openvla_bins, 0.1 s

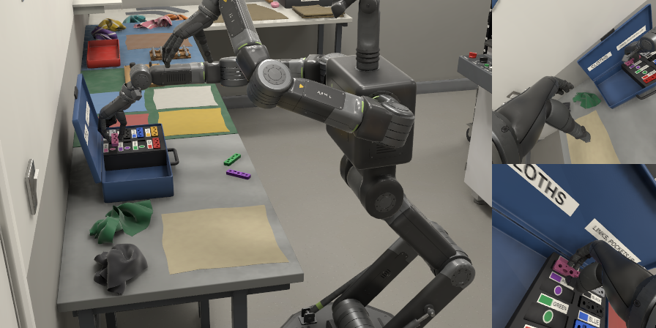R -435 -89 2150, 1 90 43, -98 9 -16, 17, tips 15 29 124, 24 61 126, 6 61 125, -10 42 56, -22 42 51. L -157 -283 1785, 1 90 44, 98 -9 17, 96, tips 15 12 123, 21 -106 124, 4 -106 125, -13 -107 122, -28 -104 102. Base. Camera 1808, -1 -90 -44

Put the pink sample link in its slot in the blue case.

126 130 129 128 128 128 6 128 128 128 128 128 128 128 128 128 128 128 128 128 128 128 128 128 128 128 128 128 255 128 128 128 128 128 128 128 128 128 128 128 128 128 128 128 128 128 128
